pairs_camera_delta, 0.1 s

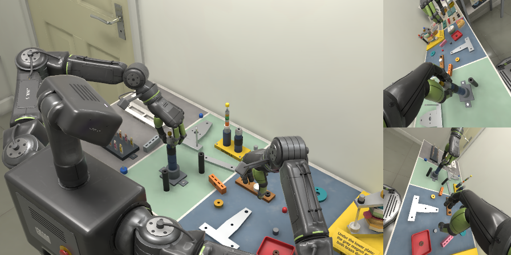R 158 149 1283, 3 78 62, -39 -56 73, 46, tips 15 17 124, 24 77 125, 7 77 126, -10 40 66, -21 39 60. L -65 41 1517, 4 78 62, -89 -26 38, 14, tips 15 -33 124, 24 -61 125, 6 -62 126, -10 -42 56, -22 -41 51. Base. Camera 1926, -3 -78 -62

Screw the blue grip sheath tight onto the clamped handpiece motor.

R: position x=+0 y=+0 z=+0 rotation rx=+0.1 ry=+0.0 rz=+0.0 thumb thumb_x=+0 thumb_y=+0 thumb_z=+0 middle middle_x=+0 middle_y=+0 middle_z=+0 ring ring_x=+0 ring_y=+0 ring_z=+0 little little_x=+0 little_y=+0 little_z=+1 | L: position x=-1 y=-1 z=+0 rotation rx=+0.9 ry=+18.2 rz=+14.0 grip=-13 thumb thumb_x=+0 thumb_y=-13 thumb_z=-4 index index_x=-2 index_y=+7 index_z=-2 middle middle_x=+0 middle_y=+9 middle_z=-3 ring ring_x=+0 ring_y=+0 ring_z=+0 little little_x=+1 little_y=+1 little_z=+0 | base forward=+0 left=+0 turn_left=+0.0
